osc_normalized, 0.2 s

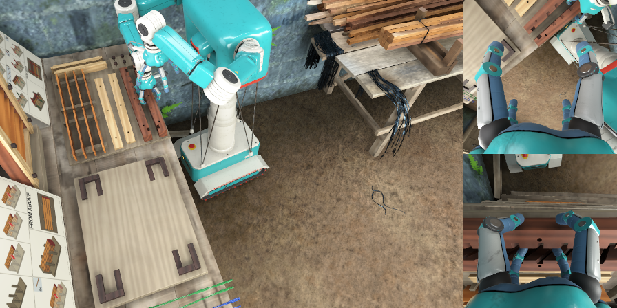R 407 25 48, -1 0 -100, 78 63 -1, 67, tips 0 -40 123, 40 0 123, 0 40 123, -40 0 123. L 415 235 343, 0 0 -100, 0 -100 0, 126, tips 0 73 123, 73 0 123, 0 -73 123, -73 0 123. Base. Camera 711 1201 1253, -32 -49 -81, -87 48 6

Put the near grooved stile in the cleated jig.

[0.000, 0.000, 0.000, 0.000, 0.000, 0.000, 0.01, 0.000, 0.026, 0.000, -0.030, 0.000, 0.001, 0.000, -0.030, 0.001, 0.030, 0.000, 0.001, 0.000, 0.000, 0.000, 0.000, 0.000, 0.000, -1.00, 0.000, 0.000, 0.000, 0.000, 0.000, 0.000, 0.000, 0.000, 0.000, 0.000, 0.000, 0.000, 0.000, 0.000, 0.000]
